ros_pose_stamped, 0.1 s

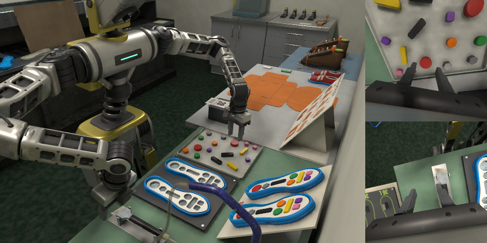R 326 -306 926, -29 -3 -96, -8 100 0, 50. L 373 321 854, 1 0 -100, -95 30 -1, 48. Base. Camera 806 -603 1512, -53 68 -51, 79 61 -1
right_pose: {position: {x: 0.3260, y: -0.3056, z: 0.9262}, orientation: {x: 0.039, y: -0.988, z: 0.008, w: 0.149}}
right_gripper: {position: 0.0500}
left_pose: {position: {x: 0.3731, y: 0.3206, z: 0.8544}, orientation: {x: -0.593, y: 0.805, z: -0.001, w: 0.004}}
left_gripper: {position: 0.0479}
base: {forward: 0.0000, left: 0.0000, turn_left: 0.000}

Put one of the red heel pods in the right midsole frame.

right_pose: {position: {x: 0.3259, y: -0.3055, z: 0.9264}, orientation: {x: 0.039, y: -0.988, z: 0.008, w: 0.149}}
left_pose: {position: {x: 0.3744, y: 0.3188, z: 0.8414}, orientation: {x: -0.589, y: 0.808, z: 0.001, w: 0.000}}
base: {forward: -0.0001, left: 0.0000, turn_left: 0.000}
